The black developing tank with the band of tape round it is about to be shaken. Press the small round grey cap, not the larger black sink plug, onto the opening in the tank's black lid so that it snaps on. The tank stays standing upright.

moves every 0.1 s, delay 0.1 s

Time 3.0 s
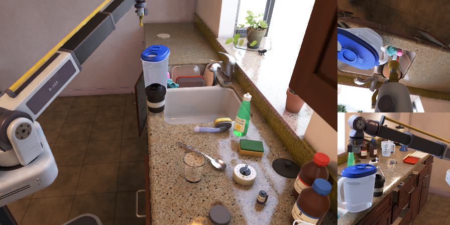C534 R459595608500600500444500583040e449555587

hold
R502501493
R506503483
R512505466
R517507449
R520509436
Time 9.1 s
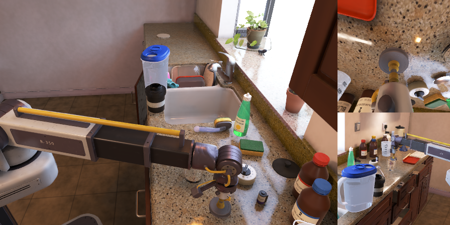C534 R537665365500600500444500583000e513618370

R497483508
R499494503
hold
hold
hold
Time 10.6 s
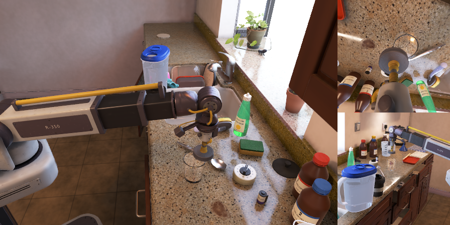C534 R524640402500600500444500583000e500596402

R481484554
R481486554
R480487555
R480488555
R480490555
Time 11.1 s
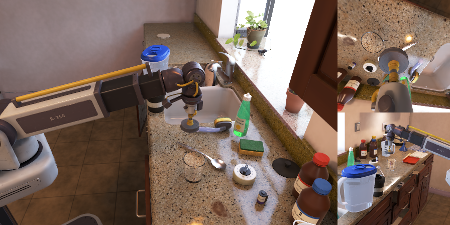C534 R515633429500600500444500583000e491591425

R481491556
R481492556
R480492555
R480493555
R480495556
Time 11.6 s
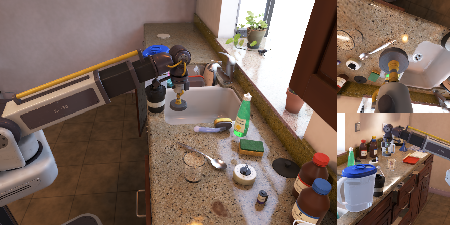C534 R505629457500600500444500583000e483587449

R481496556
R480497556
R480497556
R480499556
R480500556
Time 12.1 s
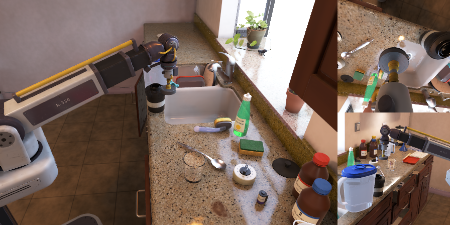C534 R496628485500600500444500583000e475586472

R480502556
R481504555
R481507555
R482510550
R484512543
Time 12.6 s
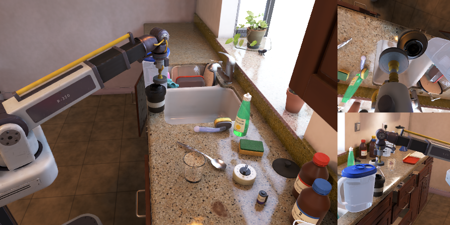C534 R486630512500600500444500583000e468588496

R490512530
R494511518
R498509507
R499507502
R500504500
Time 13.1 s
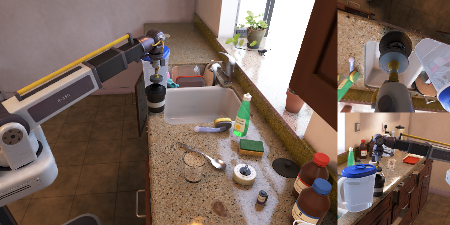C534 R483635521500600500444500583000e466592504

hold
hold
hold
hold
R497504502
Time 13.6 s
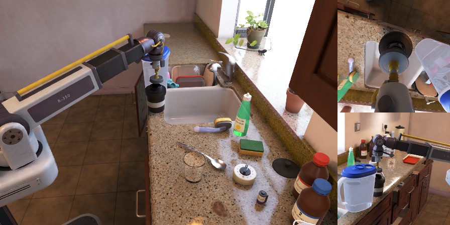C534 R483636521500600500444500583000e466592504

R494507504
R495512503
R498514501
R500514500
R500512500
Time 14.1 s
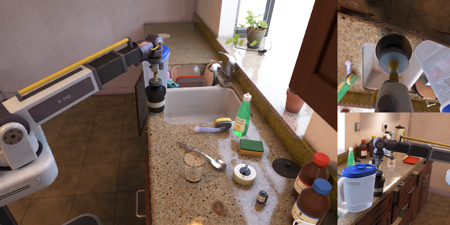C534 R482641522500600500444500583000e464597504

R500510500
R500508500
hold
R500501500
R500500500
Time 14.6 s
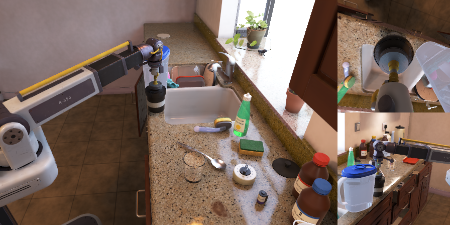C534 R482645522500600500444500583000e464600504

hold
hold
R500505500
R500510500
R500513500
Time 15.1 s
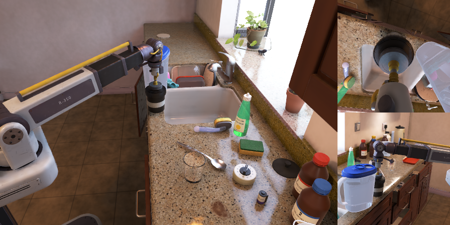C534 R482646522500600500444500583000e464601504

R500513500
R500517500
R500518500
R500517500
R501518500
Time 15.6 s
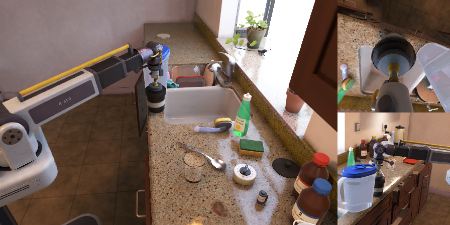C534 R482649522500600500444500583000e464604505

R500518500
R500516500
R500511501
R500505501
R500500500
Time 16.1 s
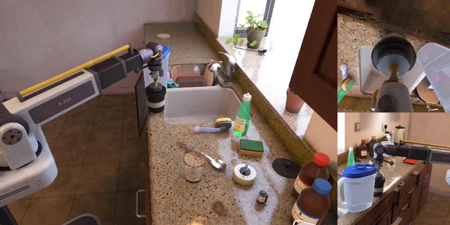C534 R482649522500600500444500583000e464604505

R500496500
R500495500
R500496500
hold
hold
